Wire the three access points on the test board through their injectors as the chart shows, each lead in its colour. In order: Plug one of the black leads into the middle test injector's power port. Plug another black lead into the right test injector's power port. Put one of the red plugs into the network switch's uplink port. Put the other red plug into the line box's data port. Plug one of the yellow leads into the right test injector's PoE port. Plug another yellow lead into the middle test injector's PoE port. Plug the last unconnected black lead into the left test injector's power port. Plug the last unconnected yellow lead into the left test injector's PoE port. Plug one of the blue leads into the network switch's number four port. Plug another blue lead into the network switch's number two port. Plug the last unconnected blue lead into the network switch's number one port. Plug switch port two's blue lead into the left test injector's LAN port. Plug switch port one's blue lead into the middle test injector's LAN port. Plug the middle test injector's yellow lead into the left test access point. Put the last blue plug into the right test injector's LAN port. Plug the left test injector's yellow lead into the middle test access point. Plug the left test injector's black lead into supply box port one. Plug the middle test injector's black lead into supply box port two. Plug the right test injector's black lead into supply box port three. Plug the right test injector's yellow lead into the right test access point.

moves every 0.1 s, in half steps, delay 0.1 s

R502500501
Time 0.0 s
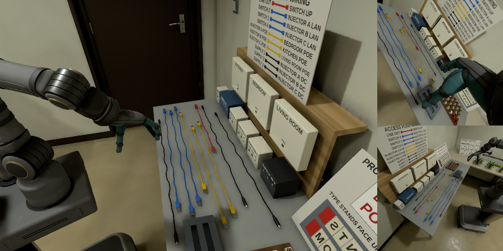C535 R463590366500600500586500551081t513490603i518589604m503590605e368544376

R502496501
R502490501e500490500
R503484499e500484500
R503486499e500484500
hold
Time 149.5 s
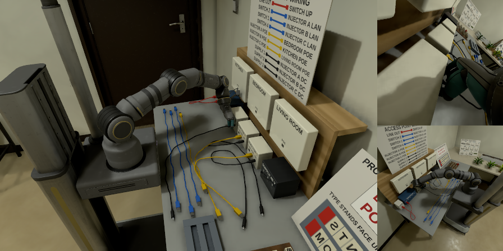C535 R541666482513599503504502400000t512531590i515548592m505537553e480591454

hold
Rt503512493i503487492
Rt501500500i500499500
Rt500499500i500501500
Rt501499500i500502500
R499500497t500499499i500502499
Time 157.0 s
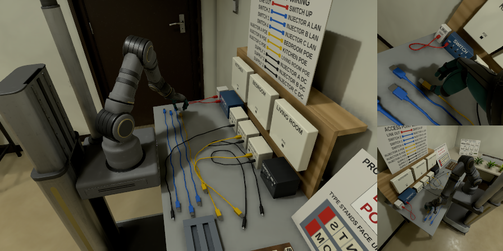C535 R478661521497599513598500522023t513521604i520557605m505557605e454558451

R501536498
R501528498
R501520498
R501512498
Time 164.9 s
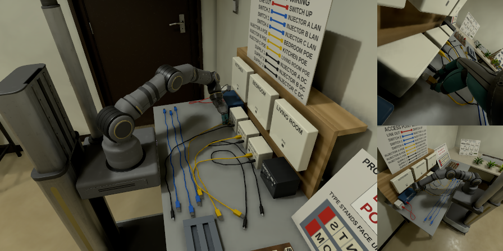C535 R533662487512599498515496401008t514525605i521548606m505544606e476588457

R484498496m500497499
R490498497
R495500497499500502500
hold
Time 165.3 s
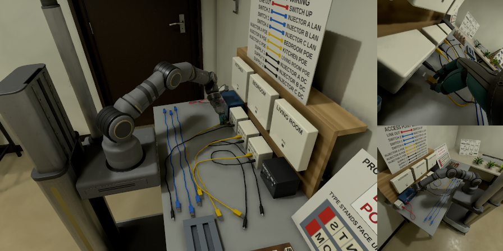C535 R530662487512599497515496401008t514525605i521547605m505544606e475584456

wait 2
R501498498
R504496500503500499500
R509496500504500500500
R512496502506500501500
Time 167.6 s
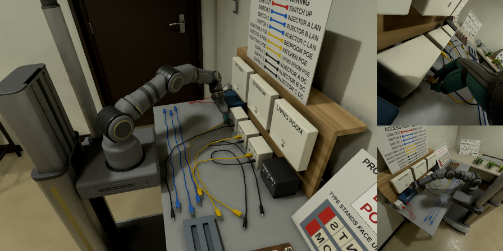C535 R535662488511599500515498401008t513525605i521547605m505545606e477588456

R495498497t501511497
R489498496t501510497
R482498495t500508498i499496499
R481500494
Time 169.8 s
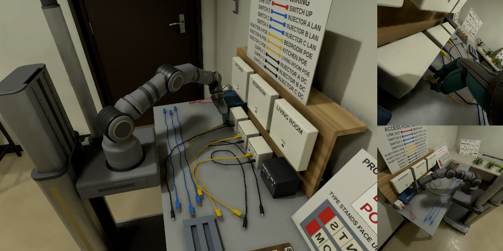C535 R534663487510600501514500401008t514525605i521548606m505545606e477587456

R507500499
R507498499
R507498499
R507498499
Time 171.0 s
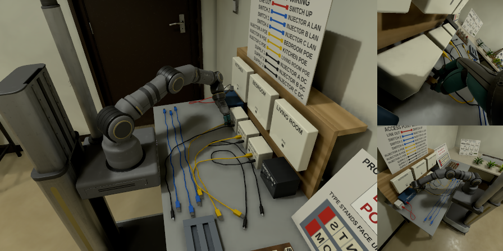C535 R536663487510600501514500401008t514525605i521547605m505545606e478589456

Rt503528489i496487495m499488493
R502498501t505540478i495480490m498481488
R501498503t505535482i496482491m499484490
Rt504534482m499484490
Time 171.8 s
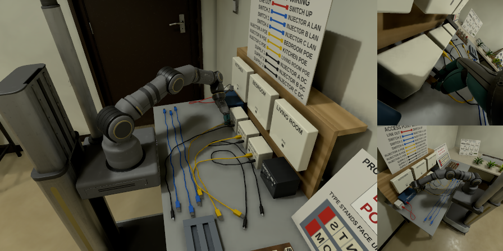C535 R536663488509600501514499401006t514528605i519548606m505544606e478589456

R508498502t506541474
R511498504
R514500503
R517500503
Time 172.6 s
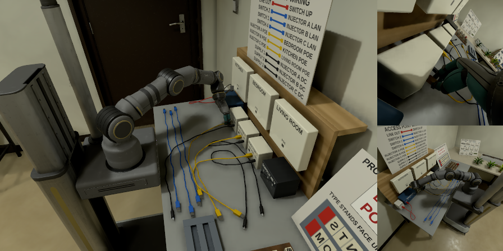C535 R536663488508600500513498401005t514528605i521548606m505544606e478591457

hold
hold
R501498498504498497500t505539476i494478489m498480487
R497498496t503533482i495482491m498483489
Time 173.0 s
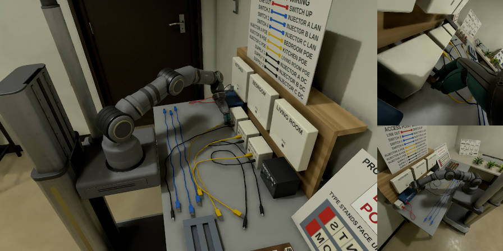C535 R536663488509600500514498401006t514528605i521548606m505544606e478591457

R490498497t502527488i496485494m499486492
R482500495500500500500t501522491i496487495m499488494
R478500494t501519493i496488496m499489495
R478498494t501517494i497489496m500490495
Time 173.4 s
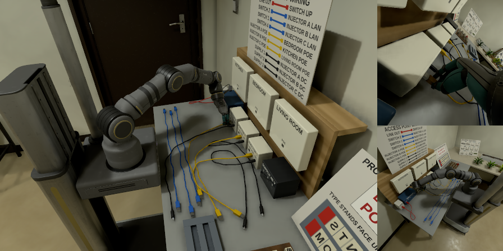C535 R534663487510600501514499401006t513528604i521548606m504544606e477587456

R482498495t501515495m501492496
R487498495t501504500i499497499m501499500
Rt500503500
Rt500503499m500499500
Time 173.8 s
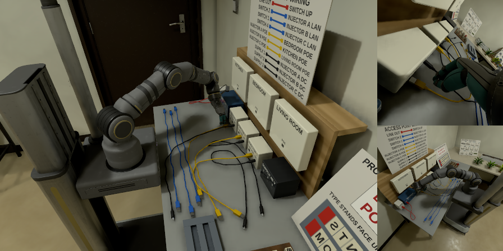C535 R530663487510600501514499401000t514537602i520543605m505538604e476584456

Rm500499499
Rt500503499
Rt499500500i499497499m500501500
Rt499498501i500498500m500502501
R497498498t499496501i500501500m501505501
R490498497t499491501i500507500m501511501
R477498496501498503500t499489501i501512500m501514501
R466498495500496504500i500510500m500511501
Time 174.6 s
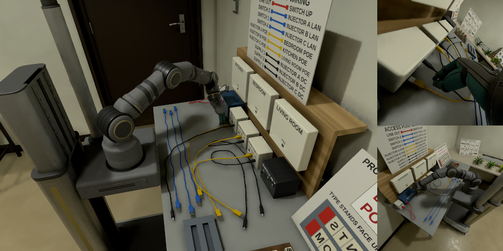C535 R530663487510600501514499401000t513533604i520544605m505543605e476583455

R458500493499488506500
R457506492497480510500
R463512493498476512500m500501500
R471516495498478512500
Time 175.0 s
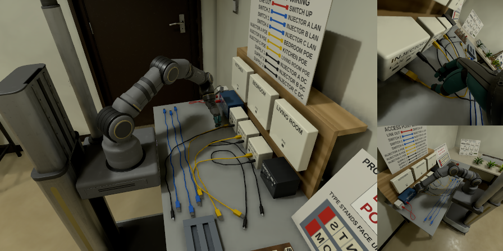C535 R523663486506600501521499402017t513525604i520554605m505554606e473578454

R481520496500486509500
R490524497500492504500
R497526498
R501524498
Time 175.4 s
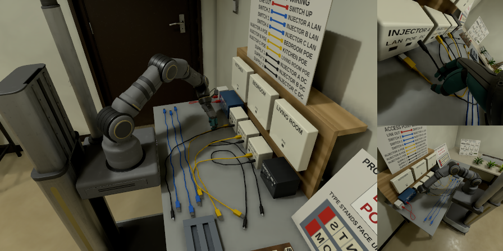C535 R518667485500600500531500405017t513525604i520554605m505554605e473576454

R501516498
R501510498
hold
hold
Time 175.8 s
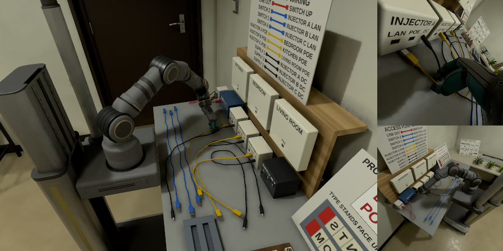C535 R518670485500600500531500405017t513525604i520554605m505554605e473578455

Rt500502500i500498500m500497500
Rt500504500i500496500m500495500
Ri500496500m500495500
Rt500504500i500495500m500495500
Rt500504500i500495500m500495500
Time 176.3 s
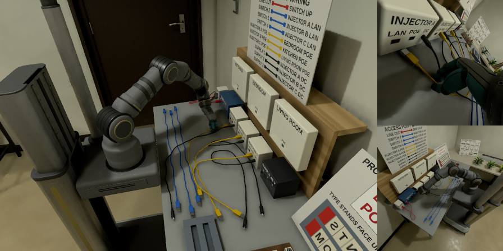C535 R518670485500600500531500405011t513527604i520551605m505551605e473578455

Ri500495500m500495500
Rt500504500i500495500m500495500
Rt500504500i500495500m500495500
Rt500504500i500495500m500495500
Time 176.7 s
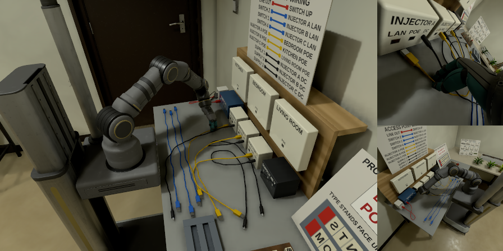C535 R518670485500600500531500405002t513530604i520546605m505545605e473578455

Rt500505500i500494499m500494500
Rt500506499i499494498
Rt500505499i499497499m500498499
R500504500t500510497i498496498m499495497
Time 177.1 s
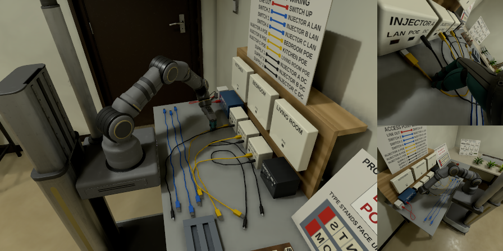C535 R518670485500600500531500405000t513530606i521541605m506541607e473578455

Rt501515495i497494498m499493496
Rt501517494i497493497m499492496
hold
hold
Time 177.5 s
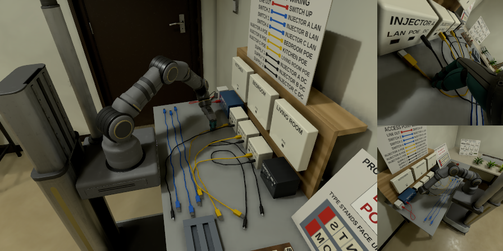C535 R518670485500600500531500405000t513531605i520540605m507541606e473578455

hold
R498502503500498500500
R496502507500494500500
R488504516500486500500
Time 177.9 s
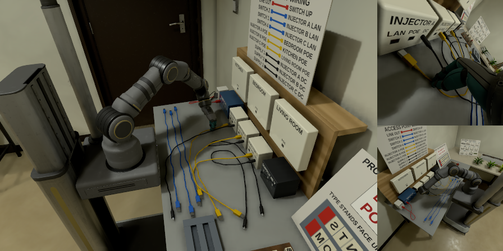C535 R518670485500600500531500405000t513531605i519539605m507541606e473578455

R484504525502482501500
R478504531502476501500
R476504535500476500500
R474504538500474500500
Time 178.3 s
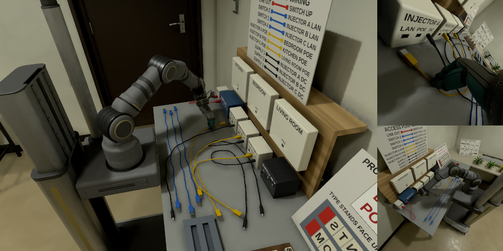C535 R516670489500600500541500409000t514532605i519539605m507541606e471578456

R473504540500474500500
R473504540500474500500
R473504540500474500500e490504510
R474504538502474501500
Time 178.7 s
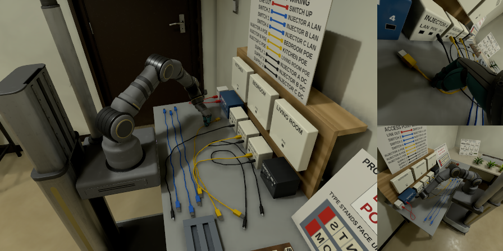C535 R511670496500600500555500416000t514532605i519539605m507541606e468577459

R475504536502476501500
R480504528502482501500
R486504520500488500500
hold
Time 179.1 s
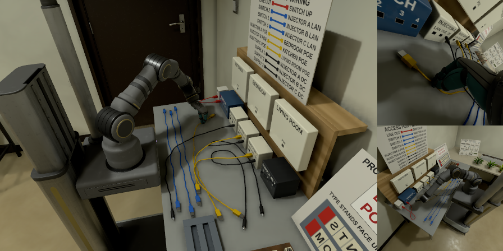C535 R507670503500600500566500425000t514532605i519539605m507541606e466577460

hold
hold
R501500498
hold
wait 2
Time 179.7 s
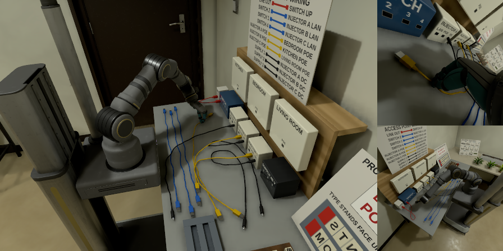C535 R506670504500600500568500427000t514532605i519539604m507541606e466577460

hold
Rt500512495i500498499m498496497
Rt499501498i501508501m499505499
Rt499492499i501516501m499515500
Rt499489499m500516499
Ri500514500m499512500
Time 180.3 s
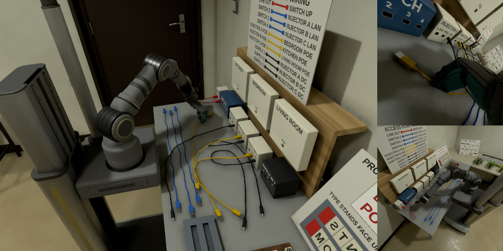C535 R506670504500600500568500427002t513531604i520545605m506546605e466577461

Ri500506500
Rt500498500m499501500
hold
hold
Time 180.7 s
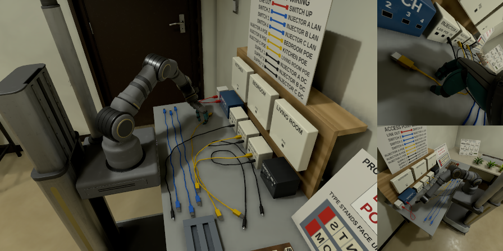C535 R506670504500600500568500427024t512521604i520557605m505557605e466577461

hold
R500492500
R500484500
R500462500
R499442497
R504422493500498500500
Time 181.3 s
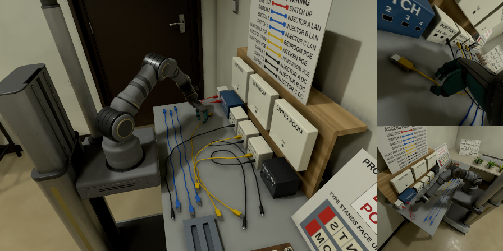C535 R506668504500600500568500427024t512521604i520557605m505557605e465576460

R512418484501498498500
R527426465505498496500
R542442446507496495500
R558460425509496492500
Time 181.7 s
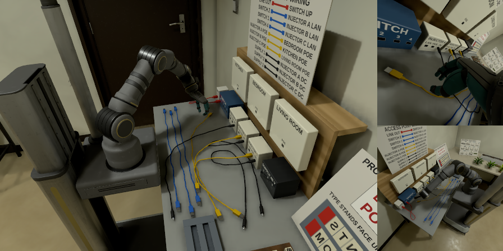C535 R508654501501600501569500428024t512521604i520557605m505557605e463567454

R566474415510494490500
R562484418509496489500
R550488432507496492500
R534492452505496496500
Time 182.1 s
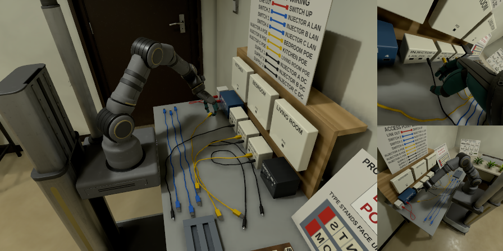C535 R519648488507599508571500430024t512521604i520557605m505557605e463558444

R521494471504498497500
R511498485
hold
hold
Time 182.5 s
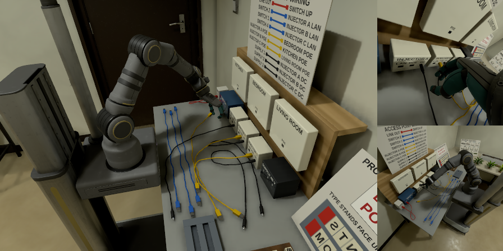C535 R524647481509599510572500431024t512521604i520557605m505557605e462555440

hold
R501498498 B500501500
B500509500
B500523500
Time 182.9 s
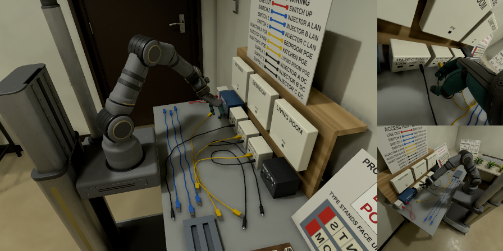C535 R524647481509599510572500431024t512521604i520557605m505557605e462555440

B500539499
B500551499
B500557499
B500558499
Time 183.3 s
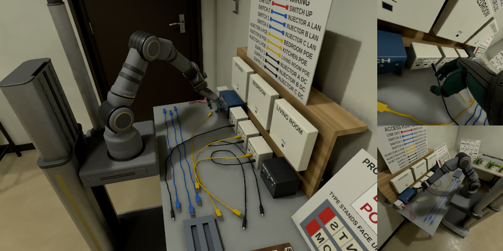C535 R521647497509599510572500431024t512521604i520557605m505557605e460555454

R501500498 B500552499
B500541500
B500525500
hold
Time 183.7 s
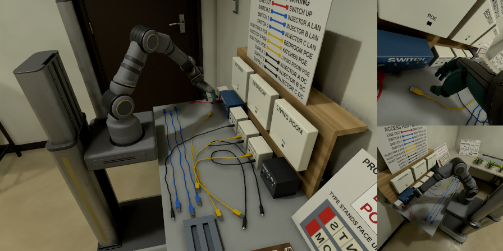C535 R517647517509599510572500431024t512521604i520557605m505557605e456555474

hold
hold
hold
hold
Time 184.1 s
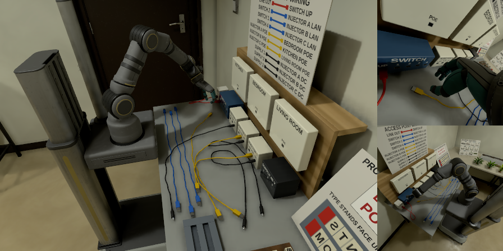C535 R517647517509599510572500430024t512521604i520557605m505557605e455555477

hold
hold
R501504498500498500500
R501512498500496500500
R500526500500492500500
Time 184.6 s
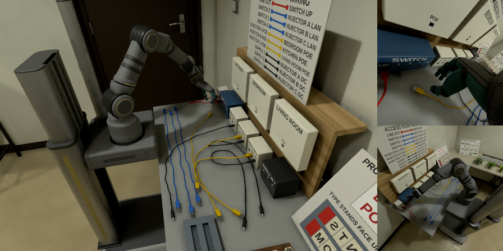C535 R517647517509599510572500431024t512521604i520557605m505557605e456555477

R500540500500490500500
R501550503500486500500
R501556503500484500500
R500558500500484500500
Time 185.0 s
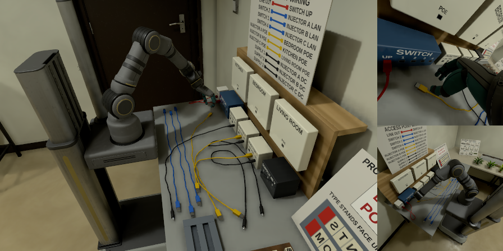C535 R517655518509599510577500436024t512521604i520557605m505557605e457557479

R500556500501486498500
R500550500501490498500
R500542500502492501500
R501532498502496501500
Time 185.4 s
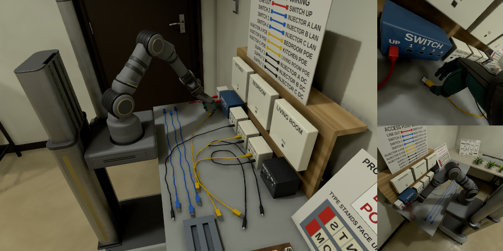C535 R517665518508599511582500443024t512521604i520557605m505557605e459561482

R501524498
R501516498
R501510498
hold
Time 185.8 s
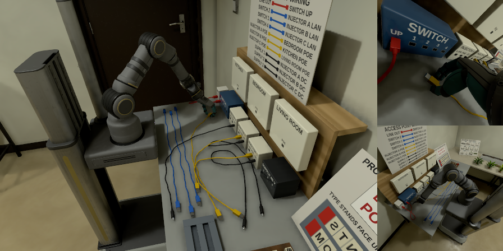C535 R517669518508599512583500444024t512521604i520557605m505557605e461563484

R501502498
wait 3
Rt500504500i500495500m500496500
hold
Ri500495500m500496500
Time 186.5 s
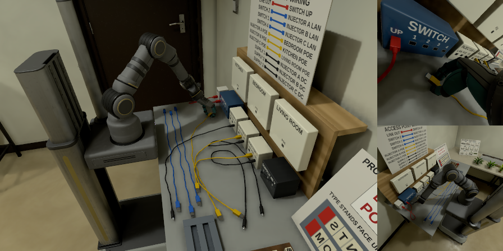C535 R517670518508599512583500444022t512522604i520556605m505557605e461564484

Rt500503500i500495500m500496500
Rt500503500i500495500m501496500
Ri500494500m501496500
Rt500498500i500499499m500495500
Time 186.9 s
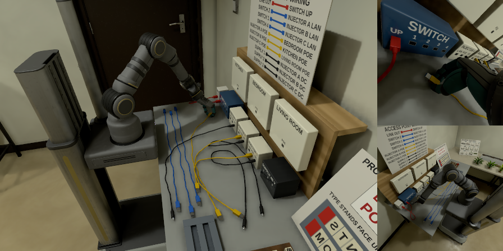C535 R517670518508599512583500444013t513525604i520550606m505551605e461564484

Rt500503499i499498499m500499499
Rt501508498i499497499m499499499
Rt501510498i499497499
Ri499496499m500498499
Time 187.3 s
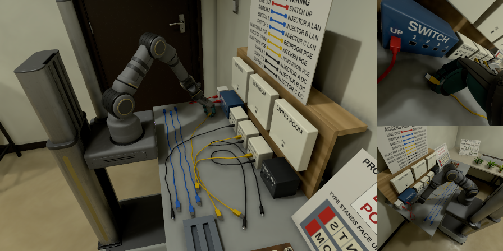C535 R517670518508599512583500444012t513525604i520549605m505550605e461564484

Rm500497498
hold
hold
R501496498t501512496i499493497m500495498
